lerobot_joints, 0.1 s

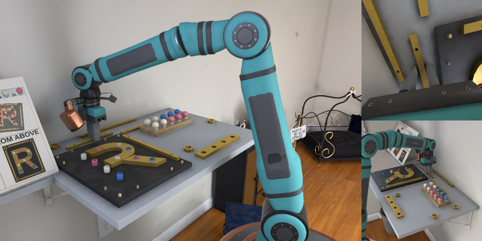R joints -14 11 99 0 69 -67, 733 169 15, 0 0 -100, -99 15 0, 24. Camera -68 849 437, 50 -80 -33, -85 -53 1
{"j1.pos": -14.2, "j2.pos": 11.3, "j3.pos": 99.4, "j4.pos": -0.1, "j5.pos": 69.0, "j6.pos": -66.9, "grip.pos": 22}

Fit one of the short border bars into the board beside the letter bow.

{"j1.pos": -14.2, "j2.pos": 11.3, "j3.pos": 99.5, "j4.pos": -0.2, "j5.pos": 69.1, "j6.pos": -66.3, "grip.pos": 0}
